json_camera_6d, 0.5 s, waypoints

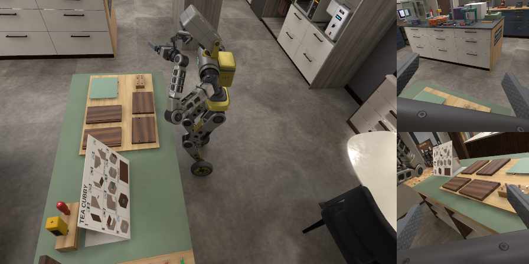R -142 -650 1691, -44 71 -55, -89 -29 35, 110. L -219 -491 1309, -64 -59 49, 71 -20 68, 110. Base. Camera 2019, 11 -63 -77
{"right": {"position": [-0.142, -0.650, 1.691], "rotation": [-0.083, -0.644, -0.761, -0.892, -0.293, 0.345], "gripper": 0.110}, "left": {"position": [-0.219, -0.491, 1.309], "rotation": [0.305, -0.779, -0.548, 0.708, -0.200, 0.678], "gripper": 0.110}, "base": [0.000, 0.000, 0.000]}

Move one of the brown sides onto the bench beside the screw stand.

{"right": {"position": [-0.142, -0.651, 1.691], "rotation": [-0.083, -0.644, -0.761, -0.892, -0.293, 0.345], "gripper": 0.110}, "left": {"position": [-0.268, -0.442, 1.305], "rotation": [0.160, -0.816, -0.556, 0.661, -0.330, 0.674], "gripper": 0.104}, "base": [0.000, 0.000, 0.000]}
